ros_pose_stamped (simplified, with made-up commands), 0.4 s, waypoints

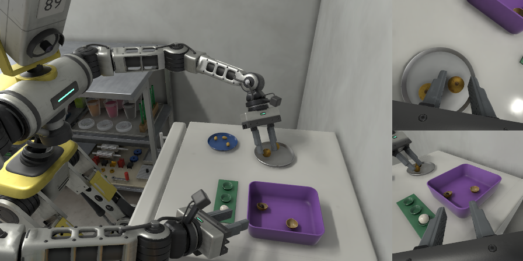R 611 -196 936, 59 72 -37, 80 -57 16, 38. L 664 136 885, 32 -52 -79, -85 -52 0, 36. Base. Camera 651 -635 1467, -22 80 -56, 97 24 -3
right_pose: {position: {x: 0.6106, y: -0.1963, z: 0.9356}, orientation: {x: -0.715, y: -0.419, z: -0.525, w: 0.193}}
right_gripper: {position: 0.0376}
left_pose: {position: {x: 0.6642, y: 0.1363, z: 0.8845}, orientation: {x: 0.825, y: -0.463, z: 0.283, w: 0.157}}
left_gripper: {position: 0.0358}
base: {forward: 0.0000, left: 0.0000, turn_left: 0.000}

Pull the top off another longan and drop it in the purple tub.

right_pose: {position: {x: 0.6107, y: -0.1964, z: 0.9356}, orientation: {x: -0.715, y: -0.419, z: -0.526, w: 0.193}}
left_pose: {position: {x: 0.6643, y: 0.1369, z: 0.8846}, orientation: {x: 0.826, y: -0.460, z: 0.284, w: 0.157}}
left_gripper: {position: 0.0228}
